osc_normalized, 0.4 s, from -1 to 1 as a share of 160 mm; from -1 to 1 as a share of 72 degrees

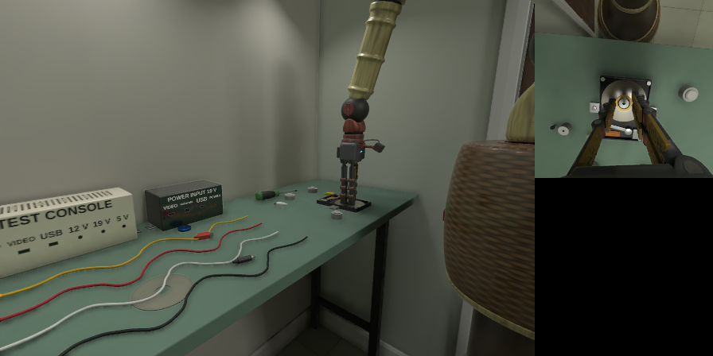R 469 10 852, 1 0 -100, -15 99 0, 33. Camera 52 771 1083, 72 -67 -19, -68 -73 -2

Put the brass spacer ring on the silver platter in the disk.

[0.003, 0.000, -0.011, 0.000, 0.000, 0.000, 0.28]
